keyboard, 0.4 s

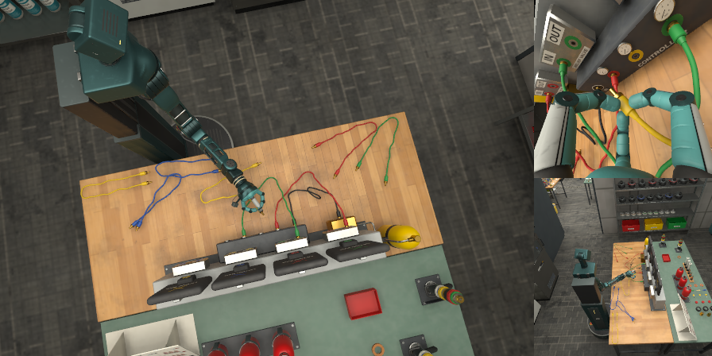R -30 1384 48, 50 51 -70, -35 86 37, 16, tips 0 -13 132, 16 9 135, -15 9 135. Base. Camera 1482, 0 99 14, 100 0 0

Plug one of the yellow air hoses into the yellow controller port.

> a3 f46 s52 i2 e19 l3 x15
